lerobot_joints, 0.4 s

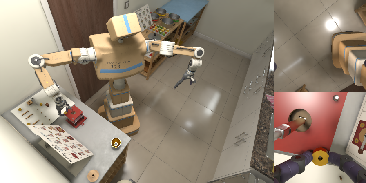R joints -3 97 -28 115 -59 -6 155, 210 -521 145, -1 0 -100, 73 -69 0, 19, tips 0 -18 145, 0 18 147. L joints 126 -13 104 91 84 34 -76, 385 414 402, 0 0 -100, 0 -100 0, 126, tips 0 75 146, 0 -74 147. Torso joints 643. Base. Camera 955 -293 1305, -54 29 -79, 34 93 10
{"right_j1.pos": -3.3, "right_j2.pos": 97.4, "right_j3.pos": -27.9, "right_j4.pos": 114.9, "right_j5.pos": -58.6, "right_j6.pos": -6.0, "right_j7.pos": 154.9, "right_grip.pos": 15, "right_thumb_x.pos": 0.0, "right_thumb_y.pos": -18.1, "right_thumb_z.pos": 145.5, "right_index_x.pos": 0.0, "right_index_y.pos": 17.8, "right_index_z.pos": 146.5, "left_j1.pos": 125.6, "left_j2.pos": -12.6, "left_j3.pos": 104.3, "left_j4.pos": 91.3, "left_j5.pos": 83.7, "left_j6.pos": 34.3, "left_j7.pos": -76.2, "left_grip.pos": 100, "left_thumb_x.pos": 0.0, "left_thumb_y.pos": 74.5, "left_thumb_z.pos": 146.0, "left_index_x.pos": 0.0, "left_index_y.pos": -74.1, "left_index_z.pos": 146.5, "t1.pos": 642.5, "forward.pos": 0.0, "left.pos": 0.0, "turn_left.pos": 0.0}

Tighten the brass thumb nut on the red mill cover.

{"right_j1.pos": -9.5, "right_j2.pos": 99.1, "right_j3.pos": -23.9, "right_j4.pos": 114.9, "right_j5.pos": -55.8, "right_j6.pos": -5.4, "right_j7.pos": 111.2, "right_grip.pos": 19, "right_thumb_x.pos": 0.0, "right_thumb_y.pos": -21.2, "right_thumb_z.pos": 145.5, "right_index_x.pos": 0.0, "right_index_y.pos": 19.4, "right_index_z.pos": 146.5, "left_j1.pos": 125.7, "left_j2.pos": -12.7, "left_j3.pos": 104.3, "left_j4.pos": 91.3, "left_j5.pos": 83.7, "left_j6.pos": 34.3, "left_j7.pos": -76.1, "left_grip.pos": 100, "left_thumb_x.pos": 0.0, "left_thumb_y.pos": 74.5, "left_thumb_z.pos": 146.0, "left_index_x.pos": 0.0, "left_index_y.pos": -74.1, "left_index_z.pos": 146.5, "t1.pos": 642.3, "forward.pos": 0.0, "left.pos": 0.0, "turn_left.pos": 0.0}
